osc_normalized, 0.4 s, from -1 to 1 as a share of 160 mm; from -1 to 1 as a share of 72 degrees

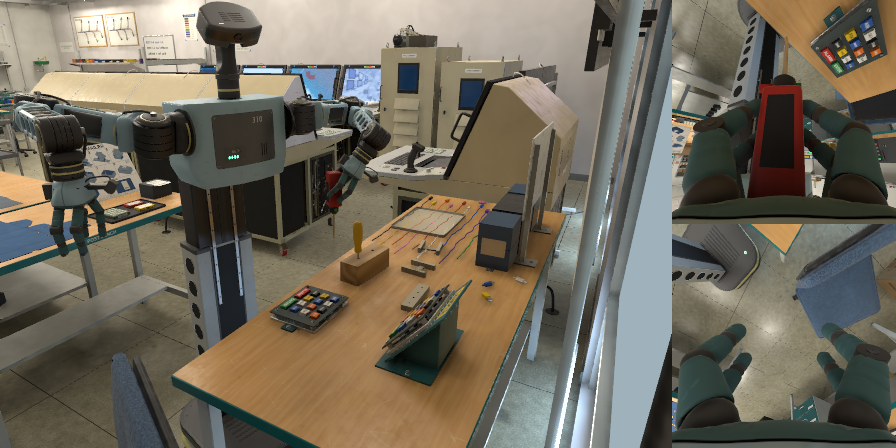R 199 -470 346, 1 1 -100, 76 -64 0, 78, tips 19 -47 131, 19 47 131, -19 47 131, -19 -47 131. L 210 243 292, -34 -51 -79, 85 -53 -1, 35, tips 19 23 129, 19 -28 131, -19 -25 130, -19 23 130. Base. Camera 1206 -708 703, -68 65 -35, 70 72 -1

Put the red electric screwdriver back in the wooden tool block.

[-0.005, -0.004, -0.001, 0.000, 0.000, 0.000, -0.40, 0.000, 0.000, 0.000, 0.000, 0.000, 0.000, 0.000, 0.000, 0.000, 0.000, 0.000, 0.000, 0.102, 0.577, -0.169, 0.004, -0.003, 0.292, 0.65, 0.000, 0.000, 0.000, 0.000, 0.000, 0.000, 0.000, 0.000, 0.000, 0.000, 0.000, 0.000, 0.000, 0.000, 0.000]
